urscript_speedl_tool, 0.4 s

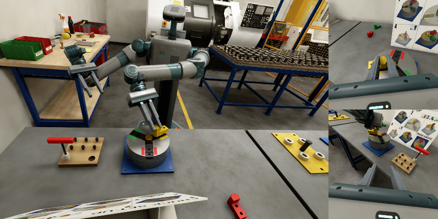R -296 410 697, 59 54 -60, -71 0 -70, 46. L 16 425 496, 49 56 -67, -80 0 -60, 21. Base. Camera 567, 7 56 83, 99 -12 0

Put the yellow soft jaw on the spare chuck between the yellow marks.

speedl(in_tool([0.000, 0.000, 0.000, 0.00, 0.00, 0.00]), a=5) # right
rq_move(163) # right
speedl(in_tool([-0.023, -0.001, 0.011, 0.00, 0.00, 0.00]), a=5) # left
rq_move(255) # left
set_base([0.000, 0.000, 0.000])
